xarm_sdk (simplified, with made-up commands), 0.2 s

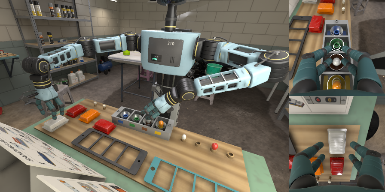R 585 -366 84, 0 0 -100, 1 -100 0, 63, tips 19 -40 131, 19 40 131, -19 40 131, -19 -40 131. L 381 28 92, 4 -71 -71, -100 -5 0, 22, tips 19 19 131, 19 -19 131, -19 -20 131, -19 20 131. Base. Camera 878 236 464, -81 -37 -47, -43 90 4
right.set_servo_cartesian([585.0, -366.1, 84.3, -180.0, 0.0, 0.7])
right.set_gripper_position(480)
right.move_thumb(18.6, -39.7, 130.9)
right.move_index(18.6, 39.6, 131.2)
right.move_middle(-18.6, 39.7, 130.9)
right.move_ring(-18.6, -39.9, 131.0)
left.set_servo_cartesian([380.8, 28.5, 91.5, -180.0, -45.1, -87.0])
left.set_gripper_position(167)
left.move_thumb(18.6, 19.0, 131.1)
left.move_index(18.6, -19.2, 131.0)
left.move_middle(-18.6, -19.8, 130.7)
left.move_ring(-18.6, 19.8, 130.8)
base.move(0.0, 0.0, 0.0)

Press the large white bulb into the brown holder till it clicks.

right.set_servo_cartesian([585.1, -366.1, 84.2, -179.9, 0.0, 0.7])
right.set_gripper_position(483)
right.move_thumb(18.6, -39.9, 130.9)
right.move_index(18.6, 39.9, 131.2)
right.move_middle(-18.6, 40.1, 131.0)
right.move_ring(-18.6, -40.4, 131.0)
left.set_servo_cartesian([382.0, 27.7, 94.6, -179.7, -41.1, -87.1])
left.set_gripper_position(103)
left.move_thumb(18.6, 14.0, 131.1)
left.move_index(18.6, -14.2, 131.0)
left.move_middle(-18.6, -15.8, 130.7)
left.move_ring(-18.6, 15.8, 130.8)
base.move(-0.1, 0.0, 0.0)
